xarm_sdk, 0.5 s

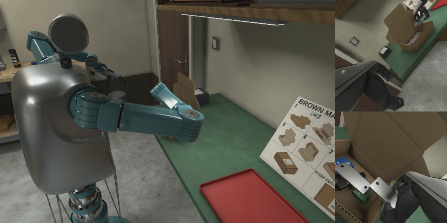R 500 -110 936, -1 0 -100, 97 -25 -1, 22, tips 17 21 107, 17 71 107, 6 44 63. L 388 382 1004, 5 -2 -100, -91 42 -5, 60, tips 15 -10 124, 21 -84 125, 4 -85 125. Base. Camera -89 -862 1496, 50 74 -46, 81 -58 -5
right.set_servo_cartesian([499.6, -109.8, 935.8, -179.6, 0.1, 75.8])
right.set_gripper_position(192)
right.move_thumb(16.9, 21.0, 106.8)
right.move_index(17.1, 71.2, 107.2)
right.move_middle(6.2, 44.3, 63.1)
left.set_servo_cartesian([388.0, 382.3, 1004.0, -177.1, 0.0, -115.0])
left.set_gripper_position(530)
left.move_thumb(15.1, -9.6, 124.3)
left.move_index(20.6, -84.2, 124.9)
left.move_middle(4.0, -84.6, 125.1)
base.move(0.0, 0.0, 0.0)

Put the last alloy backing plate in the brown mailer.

right.set_servo_cartesian([536.1, -2.2, 912.3, -179.8, 0.0, 75.9])
right.set_gripper_position(59)
right.move_thumb(17.5, 31.9, 103.4)
right.move_index(18.8, 60.2, 103.2)
right.move_middle(6.2, 44.4, 63.0)
left.set_servo_cartesian([387.9, 382.3, 1003.7, -177.0, 0.0, -115.0])
left.move_thumb(14.6, -9.6, 124.2)
